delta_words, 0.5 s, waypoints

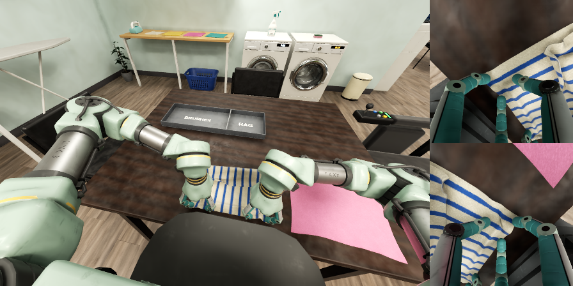R 145 520 207, 0 100 0, -20 0 -98, 45, tips 0 -31 147, 27 15 146, -27 15 147. L -50 520 245, 0 100 0, 20 0 98, 45, tips 0 31 146, 27 -15 146, -27 -15 147. Base. Camera 537, 0 70 72, 100 0 0

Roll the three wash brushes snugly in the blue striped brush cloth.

R down 4 close 2t500502500i499499500m502499500 L down 4 away 1 close 2t500499500i499501500m501501500 B500500500
